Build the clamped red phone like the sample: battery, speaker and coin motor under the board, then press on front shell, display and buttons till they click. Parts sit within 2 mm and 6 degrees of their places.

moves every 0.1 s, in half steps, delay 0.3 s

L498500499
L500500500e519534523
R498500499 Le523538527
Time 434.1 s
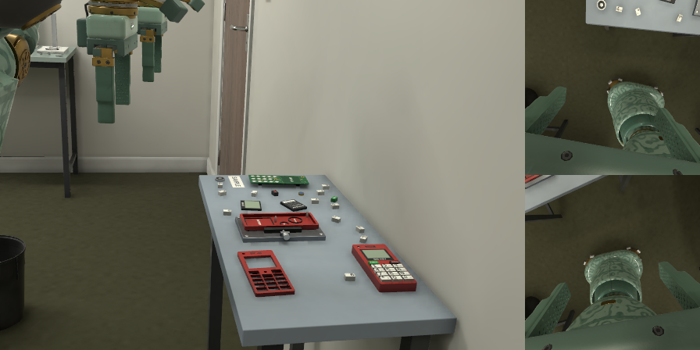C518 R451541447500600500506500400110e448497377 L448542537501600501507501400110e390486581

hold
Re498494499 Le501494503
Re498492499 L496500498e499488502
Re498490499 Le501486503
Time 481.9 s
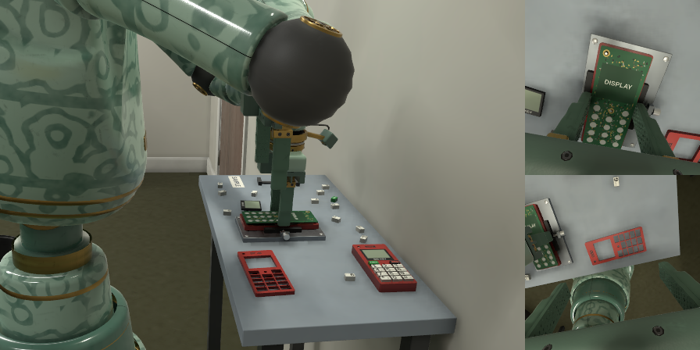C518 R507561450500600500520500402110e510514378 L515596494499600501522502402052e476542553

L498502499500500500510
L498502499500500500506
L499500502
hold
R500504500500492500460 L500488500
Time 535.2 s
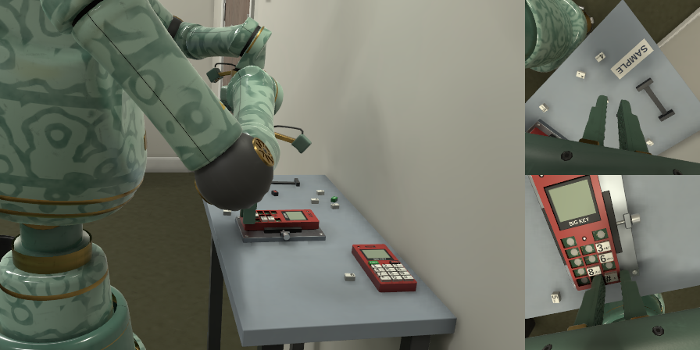C518 R500593484500600500520500402020e495549413 L496578544500600500569500573015e446528596

R503490523
R503502525
R501512513
R499518502e484514502
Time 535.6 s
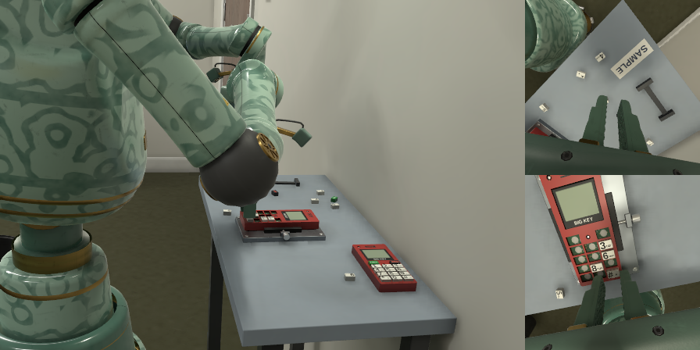C518 R500591485500600500520500402020e497548413 L495578544500600500569500573015e446528596

R498522499
R499524497
R499522497500500500500
hold
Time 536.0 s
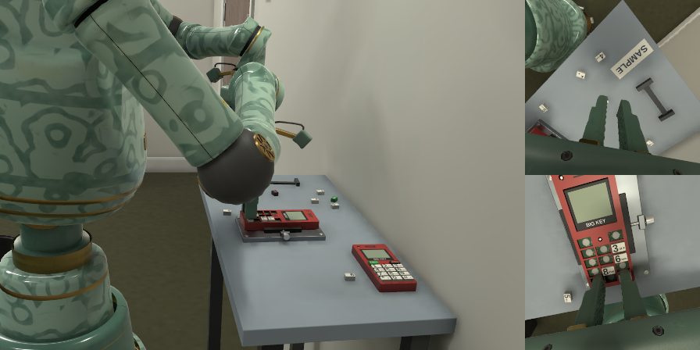C518 R501593488500600500520500402020e496549417 L495578544500600500569500573015e446528596

hold
hold
R499492497 L508500497500480500507
R500460496500500500500 L518500494500458500500
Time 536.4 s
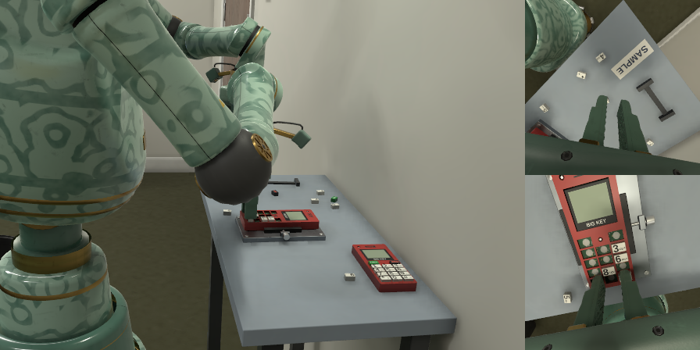C518 R501593488501600499521499402021e495549417 L495578544500600500569500573015e446528596

R506424485 L528500490501430498500
R512412466503500499500 L533500483501408498500
R524438426e534460428 L538502481501400498500
R538468388e507478390 L540502482499398497500
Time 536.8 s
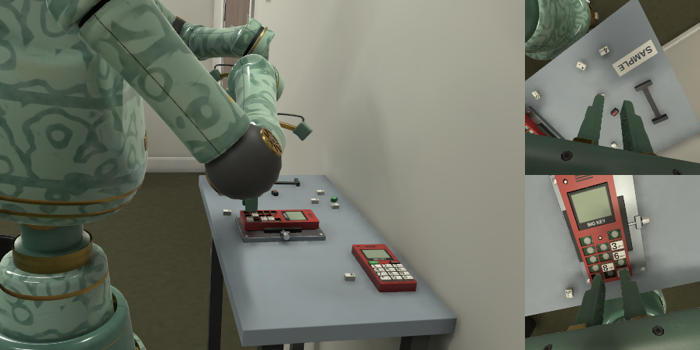C518 R501587487501600499521499402020e498547417 L498578543500600500551500586022e448528595

R542488372e485486375 L538502481499396497500
R540496372e469488377 L537502483499396497500
R541506370e454490381 L537506485497396497500
R539514375497500501500e446488391 L537506483498398495500
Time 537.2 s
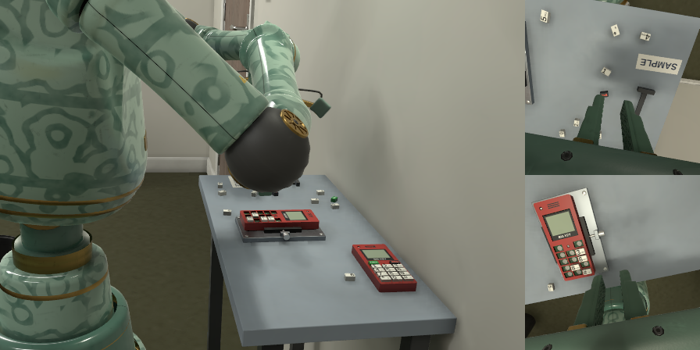C518 R506576472501600500520500402020e504539402 L505579540502600501487499599022e455529591

R531514400e453486420 L537506483498398495500
R519510432e467490449 L537508483496396494500
R509504467 L537510485493396495500
L538510486493398495500
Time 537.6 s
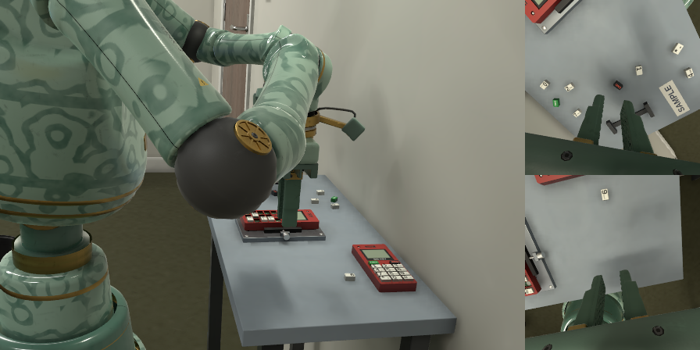C518 R514577445501600501520500402020e495537377 L514580536504600502421502561022e462530587

L539510484495398496500e523510471
L537512483495398496500e520512467
L537514483494396493500
L537514483492396492500
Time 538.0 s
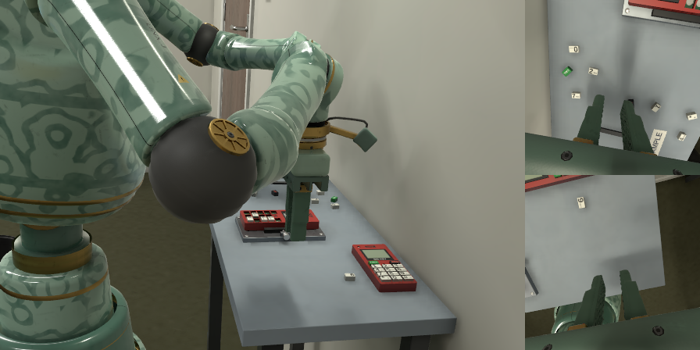C518 R517578436501600500520500402020e491535370 L523582533506600503401507486022e468530581

L537514483492398492500
R500500500 L537514483492398492500
L537516483490398492500
L537514483490402492500
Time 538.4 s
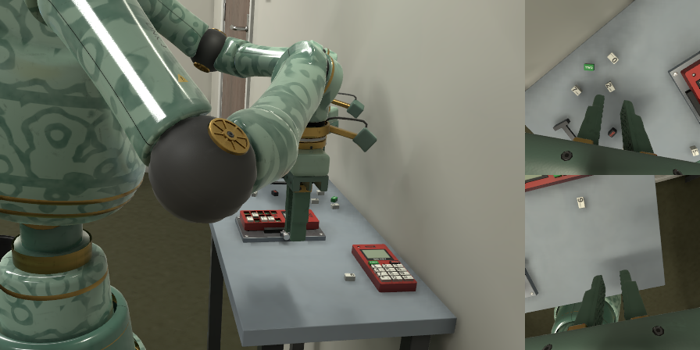C518 R517578436501600500520500402020e491535370 L532586529508600504448508415022e473532574

L529512488492422494500
L518508492495448496500
L508504497497474497500
hold
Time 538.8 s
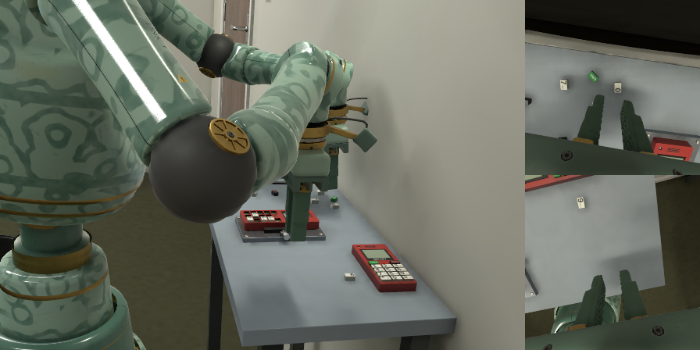C518 R517578436501600500520500402020e491535370 L540589525510599505520503402022e477534566

L498498499500500500500
hold
hold
hold
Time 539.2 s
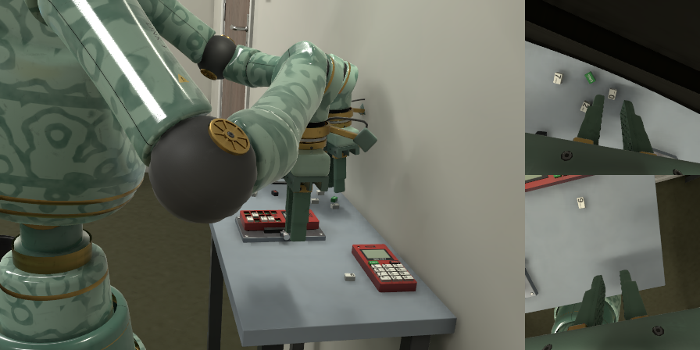C518 R517578436501600500520500402020e491535370 L542590525511599505537501407022e478535564

L499520502
L501538503
L500540500
L500530500
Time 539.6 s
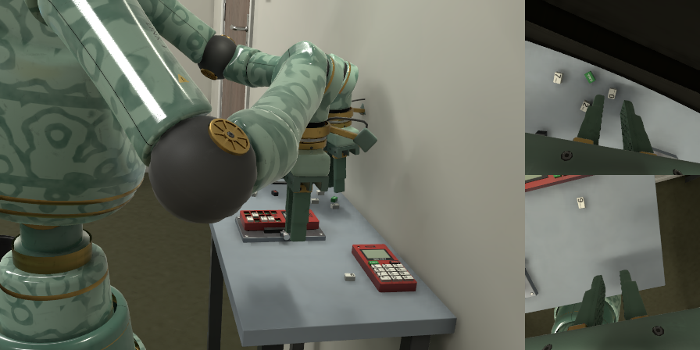C518 R517578436501600500520500402020e491535370 L542590525511599505537501407022e478535564

L500516500
L498506499
hold
hold
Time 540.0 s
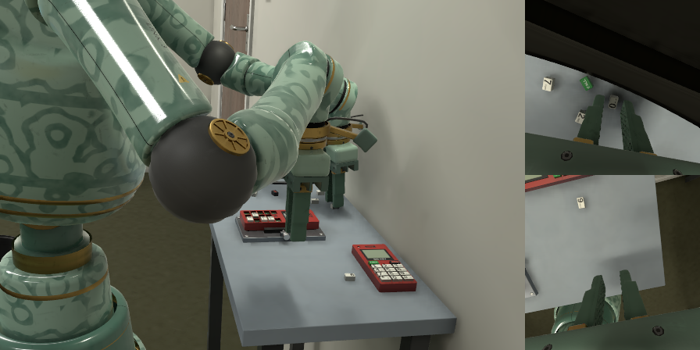C518 R517578436501600500520500402020e491535370 L542598525511599506537501407022e477537561

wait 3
L500500500500500500493
hold
L500498500
L500498500500500500494
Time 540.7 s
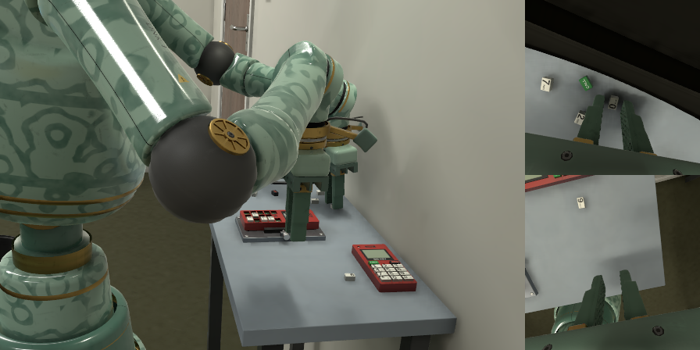C518 R517578436501600500520500402020e491535370 L542599525511599505537501407022e477538561

hold
L498500499500500500497
hold
L500498500500500500497
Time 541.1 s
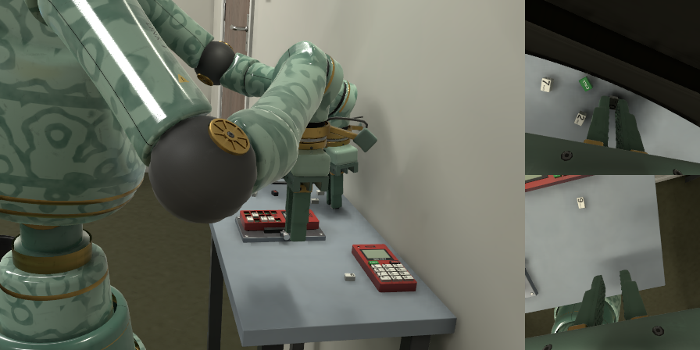C518 R517578436501600500520500402020e491535370 L542599525511599506537501407009e477537561

L500488500500500500497
L500470500
L493458497500506500500
L483456489500518500500
L465462475501542503497
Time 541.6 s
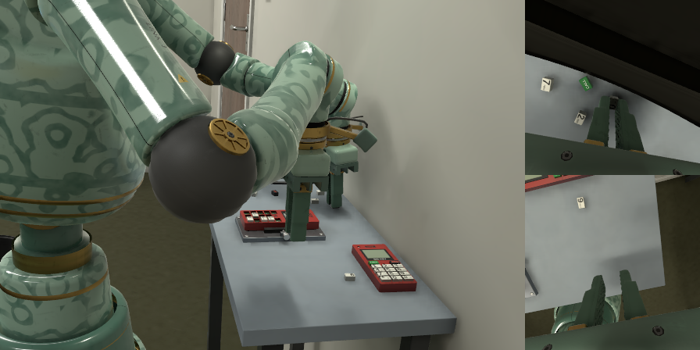C518 R517578436501600500520500402020e491535370 L543598525511599505537501407009e477537561

L439474453501572507500
L423484440501590507500
L418490436500596504500
L416494435498596504500
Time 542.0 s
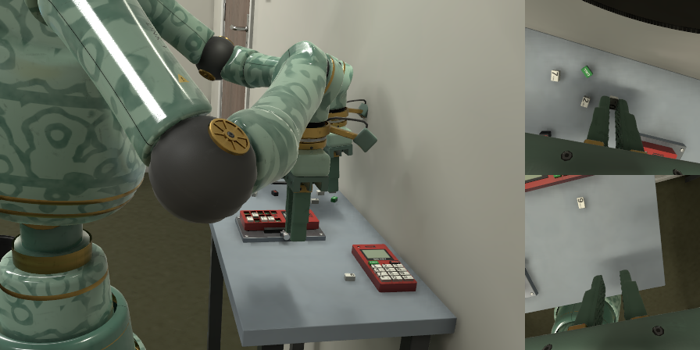C518 R517578436501600500520500402020e491535370 L540590523511599504527501404009e477535565

L416500435497596503500e486520492
L416506435497598501500e484526487
L416510435496596498500
L428510444496582498500
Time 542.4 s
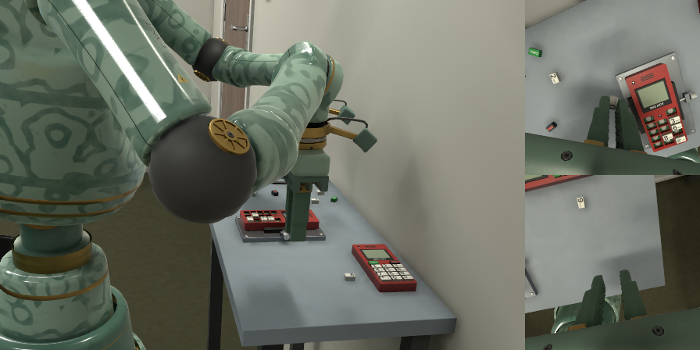C518 R517578436501600500520500402020e490535370 L522587508508600498453502412009e474537566

L450508460496560498500
L471506477496536498500
L487502490
L497500497499502502500
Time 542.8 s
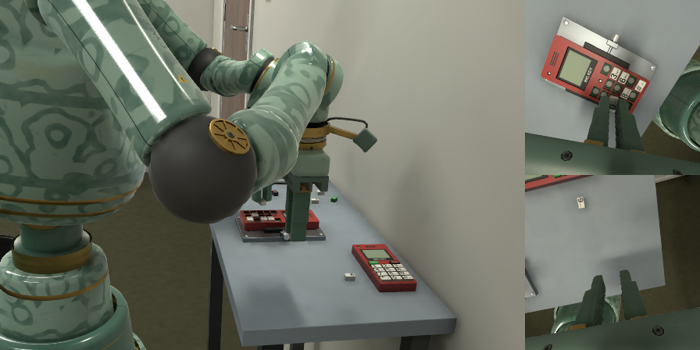C518 R517578436501600500520500402020e491535370 L504589495504600492407500463009e471542563

hold
L500498500500500500500
hold
hold
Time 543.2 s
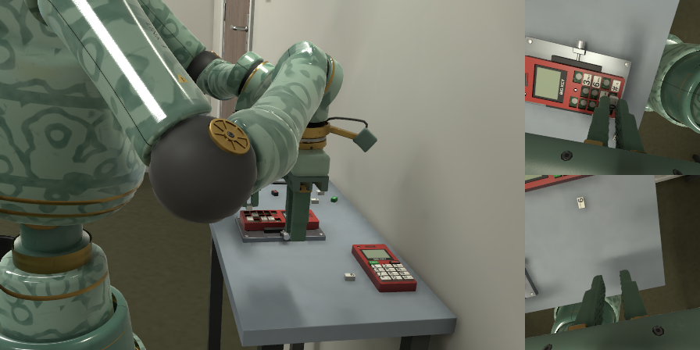C518 R517578436501600500520500402020e491535370 L500590492502599489402500479009e471543562

hold
L500508500
L500514500
L500514500
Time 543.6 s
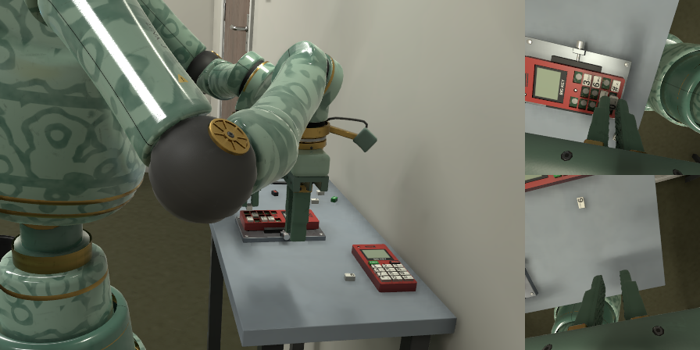C518 R517578436501600500520500402020e491535370 L500590492502599489402500479009e471543562

L500510500
L500508500
L500508500
hold
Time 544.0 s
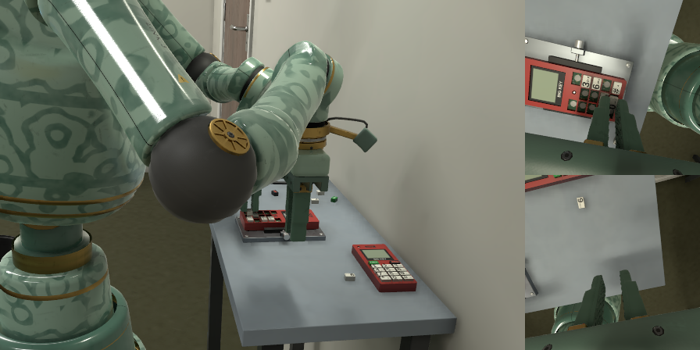C518 R517578436501600500520500402020e491535370 L501592492502599489402500479009e470544562

hold
hold
L499502502
L497502501
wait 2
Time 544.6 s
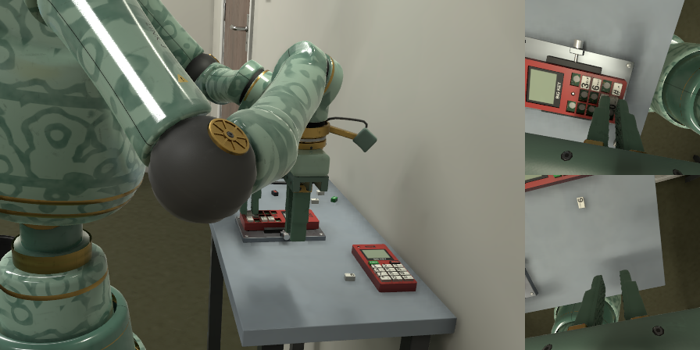C518 R517578436501600500520500402020e491535370 L501593492502599489402500479009e469544562

hold
L500502500
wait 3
L500500500500500500506
hold
hold
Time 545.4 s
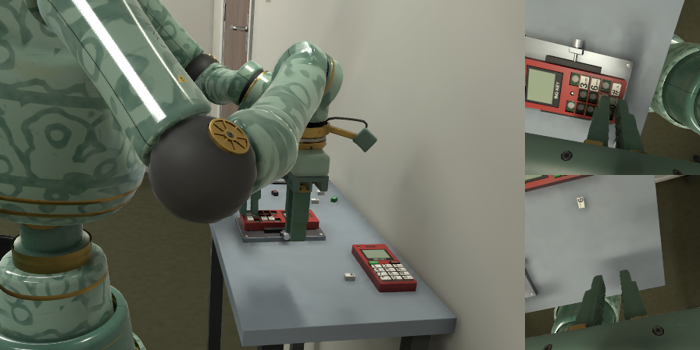C518 R517578436501600500520500402020e491535370 L500594492502599489402500479009e469544562

hold
L500496500
L500488500
L506486500506500500500
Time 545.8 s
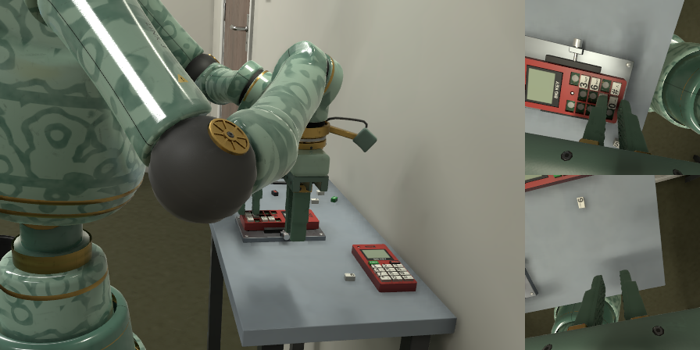C518 R517578436501600500520500402020e491535370 L500593492502599490402500479014e469544562

L519494501520498504500
L520504499522496505500
L511512500512498503500e510502476
L500518500
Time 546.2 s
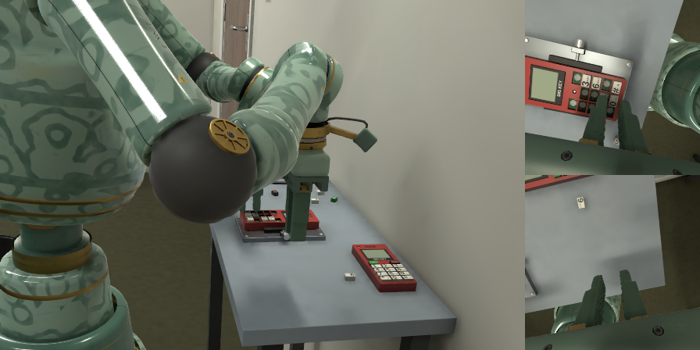C518 R517578436501600500520500402020e491535370 L501592492502600491402500479015e471543561

L497522501
L497524501
L497524501
hold
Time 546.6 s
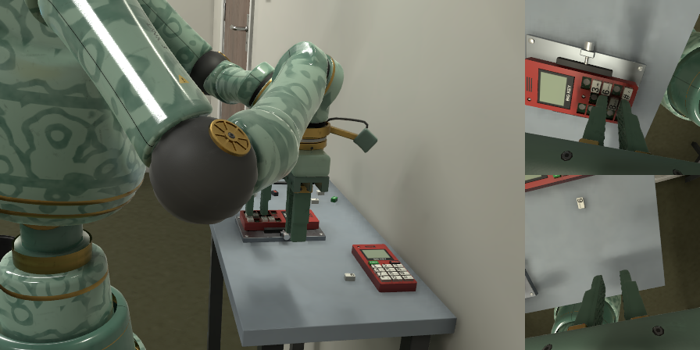C518 R517578436501600500520500402020e491535370 L504593492500600501403500477015e475542556

hold
L499492502
L501466503500498500500
L510464513499488497500
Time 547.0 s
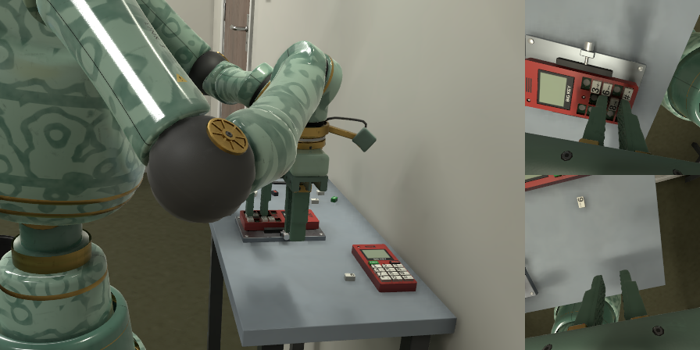C518 R517578436501600500520500402020e490535370 L504594492499600501403500477015e475542556

R498498499 L518480529501474498507
L538490561501446498500
L555490588500420496500
L563492600500408496500e482482555
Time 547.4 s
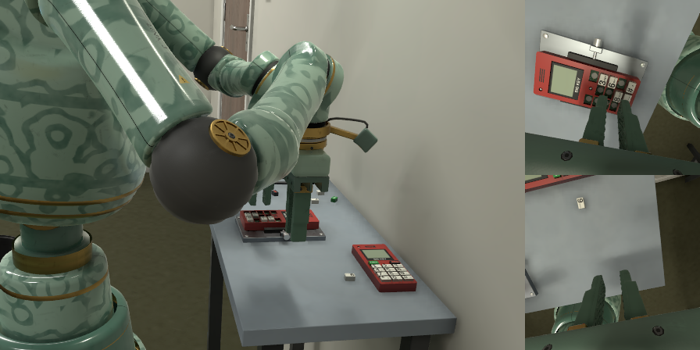C518 R517578436501600500520500402020e491535370 L505589493500600501404500473015e477540558

L565496600500408496500e481484546
L563502598500408496500e484486539
L563506600498408495500
L563512600498408495500
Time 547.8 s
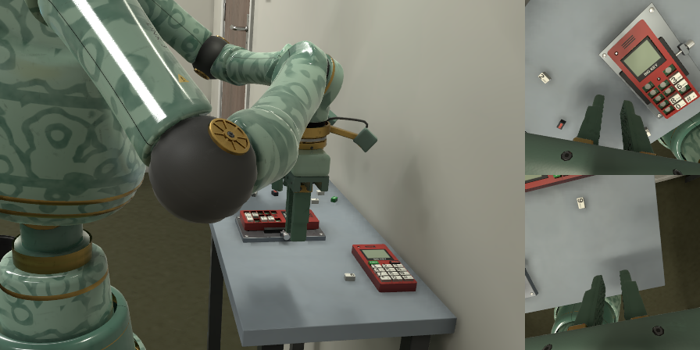C518 R517578436501600500520500402020e491535370 L516587510502600501431502427022e474535568

L562514597498412495500
L547512576498432495500
L531508550500454496500
L515504521499476497500
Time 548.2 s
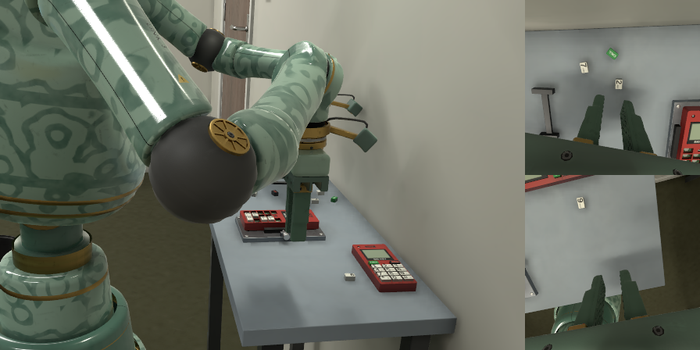C518 R517578436501600500520500402020e491535370 L530588532504600502495503400022e471533576

L504502506
hold
hold
hold
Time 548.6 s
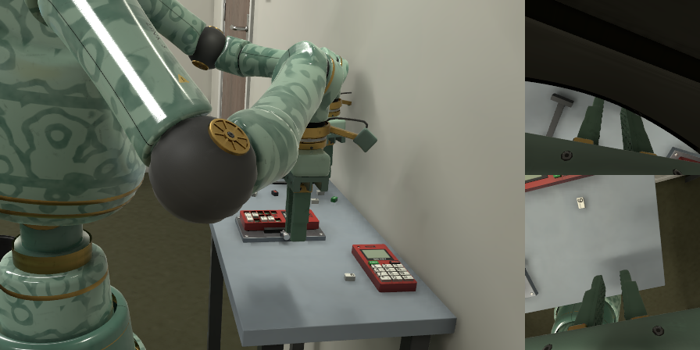C518 R517578436501600500520500402020e491535370 L537590544506600503534501406022e471531577

hold
hold
L499498497
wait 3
L500520500
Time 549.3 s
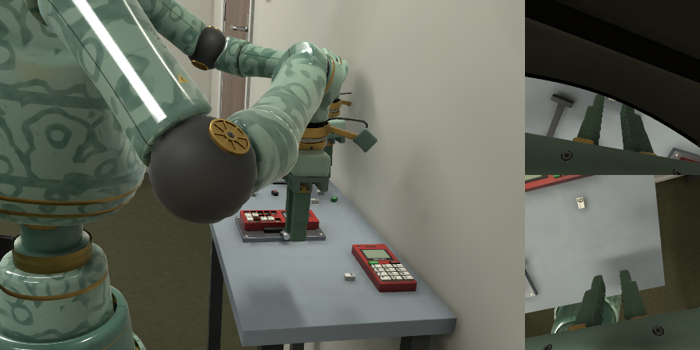C518 R517578436501600500520500402020e491535370 L537590544506600503533501406022e471532577

L502540501
L502540501
L500528500
L498518499
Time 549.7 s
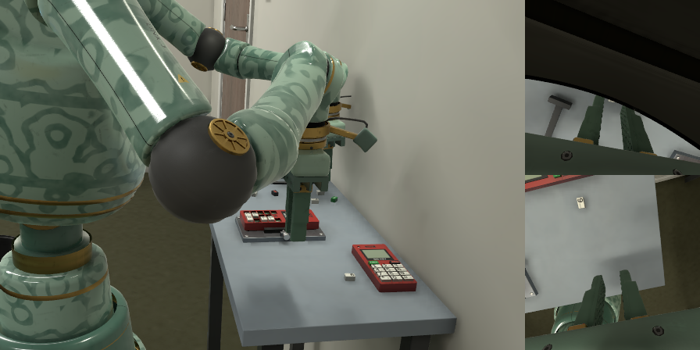C518 R517578436501600500520500402020e491535370 L537593544506600503533501406022e471532577

hold
L500500500
hold
hold
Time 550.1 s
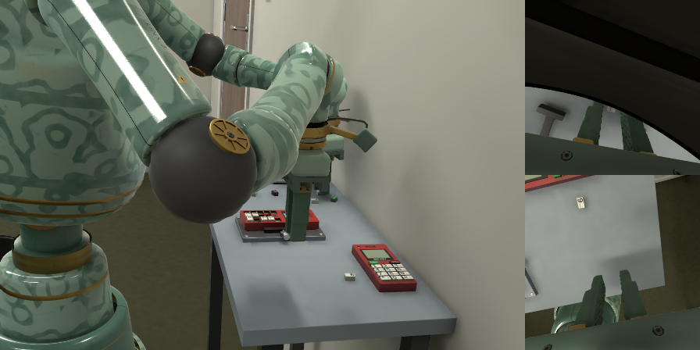C518 R517578436501600500520500402020e491535370 L537599544506600503533501406022e470535574

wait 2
L500500500500500500493
hold
L498498499500500500493
L498498499
L500500500500500500496
L500500500
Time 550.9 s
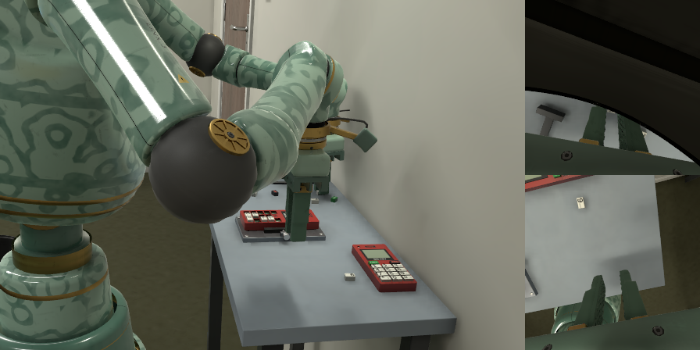C518 R517578436501600500520500402020e491535370 L537599544506600503533501406010e470535574

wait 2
L500490500500500500497
L499472502
L498458499502508501500
L494456493502520501500
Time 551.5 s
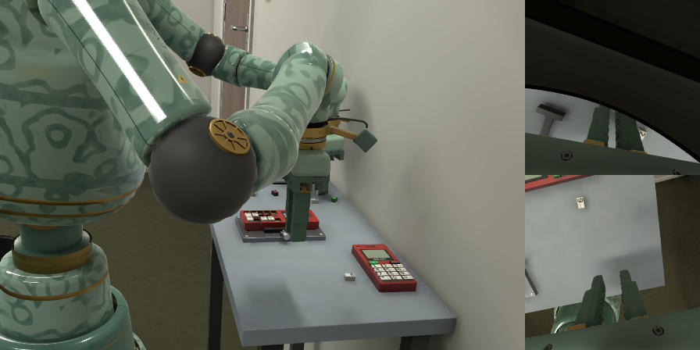C518 R517578436501600500520500402020e491535370 L537598544506600503533501406009e470535574

L487466484504546502500
L478480474506580502500
L473490465507602505500
L472494463508606506500
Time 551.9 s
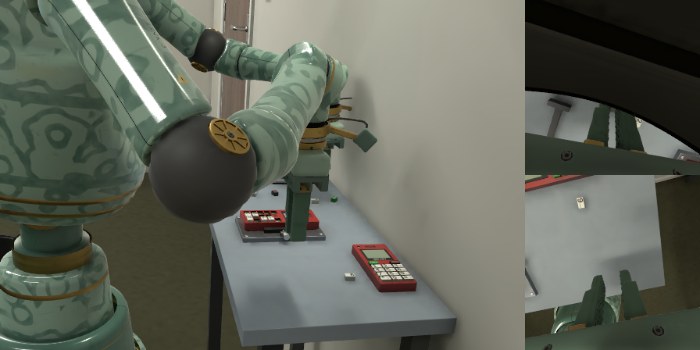C518 R517578436501600500520500402020e491535370 L537591544506600503526501404009e471532577

L472494463508606506500
L472492463506608507500
L472492463506608507500e502508490
L472494463506608507500
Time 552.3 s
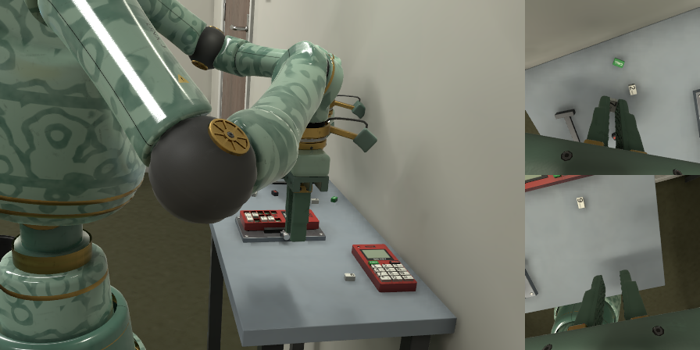C518 R517578436501600500520500402020e491535370 L532588537506600504458506409009e471532577

L472496463504608506500
L472496463504608506500
L471498464504606506500
L471498464504606506500
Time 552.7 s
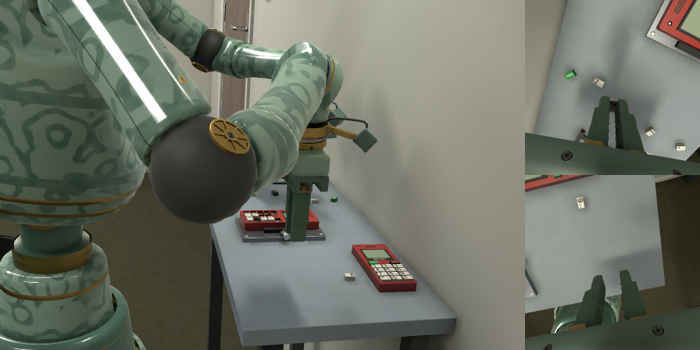C518 R517578436501600500520500402020e491535370 L526587528504600505405505470009e472533575

L472500463503606508500e503512482
L472500463503608508500e505514478
L472500463504608506500e504510480
L472502463503608508500e504510480
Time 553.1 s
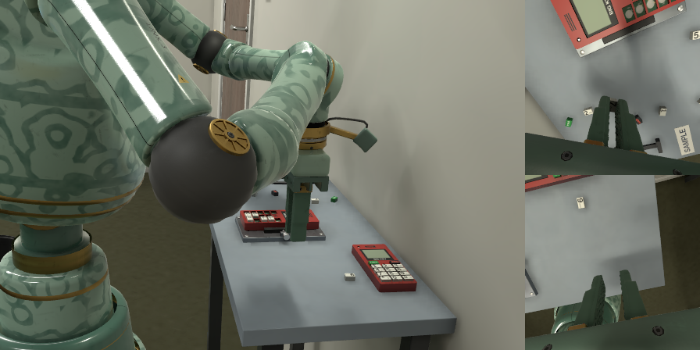C518 R517578436501600500520500402020e491535370 L520586520503600505413500549009e473533573

L471502464501606507500e505512478
L472504463501606507500e505512478
L471504464501608507500e504512476
L472504463501608509500e502512475
